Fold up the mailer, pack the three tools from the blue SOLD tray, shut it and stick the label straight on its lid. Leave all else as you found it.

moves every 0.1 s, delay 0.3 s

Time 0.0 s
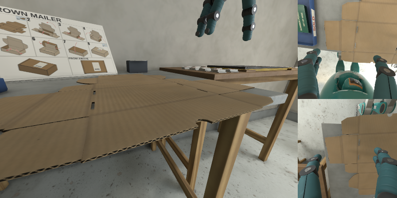C519 R545483321500600500409501459126t500425646i512574647m488574647e614442300 L465475288500600499591500541126t500575645i512426647m488426647e397429261 E476519

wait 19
R500498500 L500498500
R500492500e500494500 L500492500e501502504
R500485500e500488499 L500485499e501500506
R500479500e500485500 L500479499501500500500e502494505
R500476499501500500500e499486502 L500476500e503490503
R500477499e499486502 L501477500e503487502
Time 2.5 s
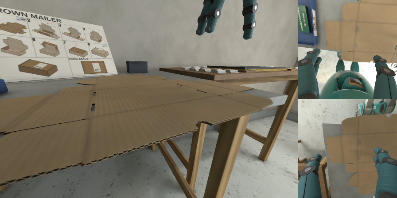C519 R545481320500600500409500459126t500425646i512574647m488574647e614442299 L465474288500600499591500541126t500575645i512426647m488426647e397432262 E476519

R500480500e500485501 L500480500e503485500
R500481500e500485501 L500481500e502485499
R500482500e500485501 L500482500e502485499
R500481500500500501500e500485501 L500481500e502484498
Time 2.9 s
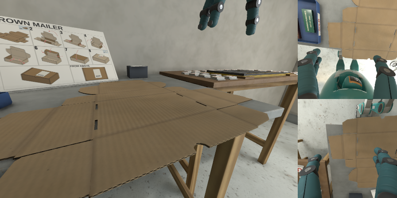C519 R546479319500600501409501459126t500425646i512574647m488574647e614443299 L465472287500600500591500541126t500575645i512426647m488426647e399434262 E476519

R500478500e500483501 L500478500501500501500e503481497
R500476500e499481501 L500476499e503479496
R500478499e499482501 L501478499e503479495
R500479499e499483501 L500479500e503479494
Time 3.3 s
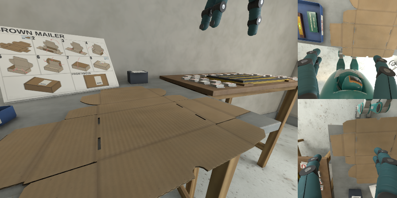C519 R546480318500600501409500459126t500425646i512574647m488574647e614446299 L466472286499600501591500541126t500575645i512426647m488426647e400436260 E476519

R500478500e498483501 L500478500e503479493
R499480501e497486502 L500480500e503481493
R499486501500500499500e497491503 L500487501499500499500e503487494
R500494501499500499500e498494501 L499494502e502492494
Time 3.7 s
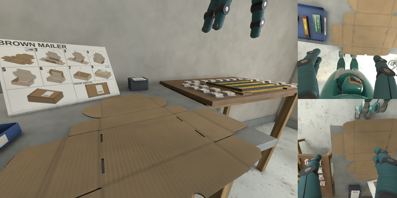C519 R547482317499600501409500459126t500425646i512574647m488574647e614450298 L467474284499600501591501541126t500575645i512426647m488426647e402439256 E476519

R500500501e499499501 L499499502499500499500e501498496
Re500504501 L499504501499500500500
hold
hold
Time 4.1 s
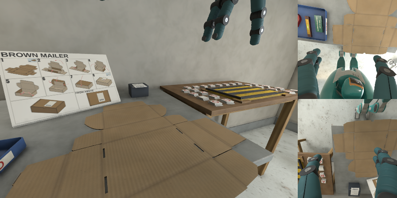C519 R547488316500600501409500459126t500425646i512574647m488574647e613457297 L467480284500600500591500540126t500575645i512426647m488426647e403444253 E476519

R500497500 L501496499
hold
R498499501
R495499502501501502500
